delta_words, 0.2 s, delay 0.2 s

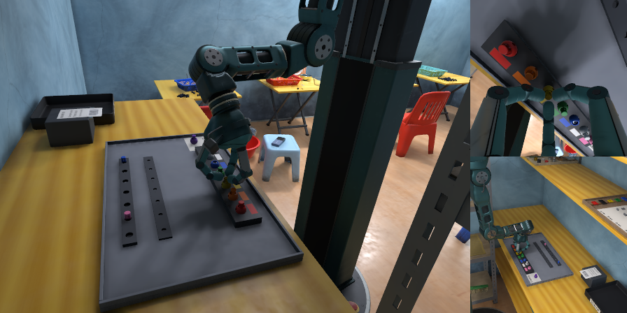R -1 353 569, 0 100 0, -66 0 75, 14, tips 0 -16 136, 13 8 137, -13 7 136. Base. Camera 394, 2 46 89, 100 -5 0

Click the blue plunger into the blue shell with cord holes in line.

R left 16 up 10 away 7 cw 6 open 6t500497500i503501500m497502500 B500500500
